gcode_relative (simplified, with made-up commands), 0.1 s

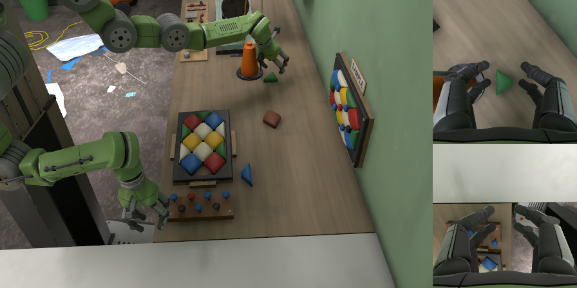R 320 -194 870, 10 0 -100, -98 -16 -10, 34, tips 18 -25 146, 18 25 147, -18 25 147, -18 -25 147. L 586 611 844, 25 43 -87, 86 -51 0, 54, tips 18 35 147, 18 -35 147, -18 -35 147, -18 35 147. Base. Camera 643 -774 1704, -17 72 -68, 98 17 -6

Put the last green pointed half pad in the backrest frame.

T2 G91 G1 X-0.3 Y-0.2 Z0.4 A0.0 B0.0 C0.0 S54.5
